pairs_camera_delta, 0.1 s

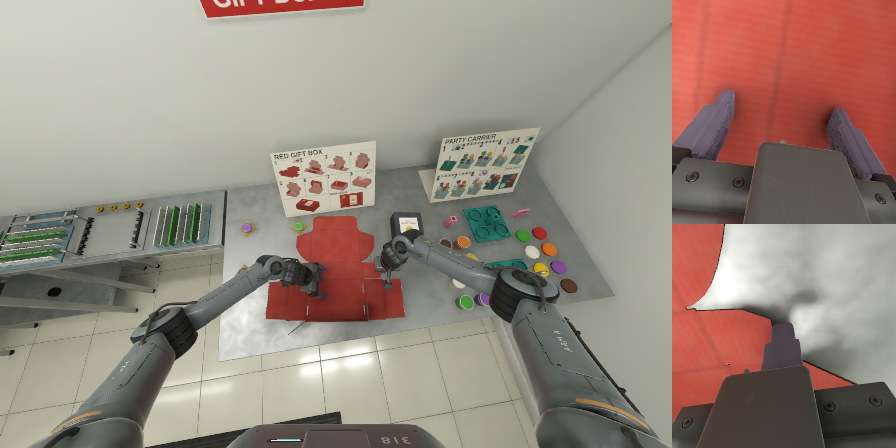R 193 187 924, 1 41 91, 100 -1 0, 0. L -51 235 909, 47 36 81, 1 91 -41, 94. Base. Head 0 66. Camera 1805, 0 -41 -91

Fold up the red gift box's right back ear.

R: position x=-8 y=-6 z=-15 rotation rx=+0.0 ry=-0.4 rz=+0.1 | L: position x=+0 y=+9 z=+9 rotation rx=+0.0 ry=+0.0 rz=+0.8 grip=+1 | base forward=+0 left=+0 turn_left=+0.0
